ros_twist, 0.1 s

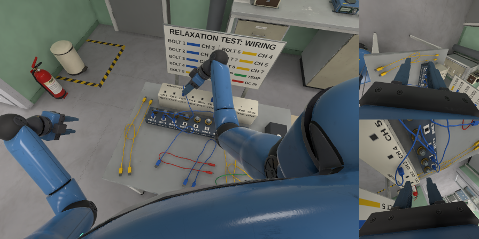R 603 -258 1069, 20 51 -84, -71 66 23, 36. L 555 264 1124, 40 -32 -86, 67 -54 51, 40. Base. Head -21 60. Camera 91 -25 1747, 46 -18 -87, -36 -93 0

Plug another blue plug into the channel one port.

right_twist: {linear: {x: -0.129, y: 0.219, z: -0.020}, angular: {x: 0.40, y: 1.11, z: -0.76}}
right_gripper: {position: 0.036}
left_twist: {linear: {x: 0.000, y: 0.000, z: 0.000}, angular: {x: 0.00, y: 0.00, z: 0.00}}
left_gripper: {position: 0.040}
cmd_vel: {linear: {x: 0.000, y: 0.000}, angular: {z: 0.00}}
head: {pan: 0.00, tilt: 0.00}
